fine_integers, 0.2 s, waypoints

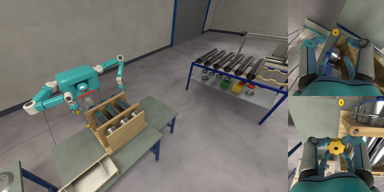R 379 -200 567, 0 0 -100, 66 75 0, 38, tips 0 -25 122, 26 0 122, 0 26 122, -26 0 122. L 239 430 406, -1 1 -100, 28 96 0, 66, tips 0 40 123, 39 0 123, 0 -40 123, -40 0 123. Base. Camera 1501 -247 1464, -58 50 -64, 68 73 -4
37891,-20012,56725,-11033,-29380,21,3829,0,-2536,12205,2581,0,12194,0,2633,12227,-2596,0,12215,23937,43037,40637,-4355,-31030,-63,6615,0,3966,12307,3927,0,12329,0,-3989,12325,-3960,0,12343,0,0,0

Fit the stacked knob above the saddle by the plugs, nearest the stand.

37882,-20014,56735,-11034,-29379,28,2359,0,-126,10998,-799,0,10155,0,-949,10016,886,0,10102,22864,43702,35760,-4145,-31144,-14,6570,0,3972,12305,3981,0,12294,0,-4060,12308,-3990,0,12373,2,1,1
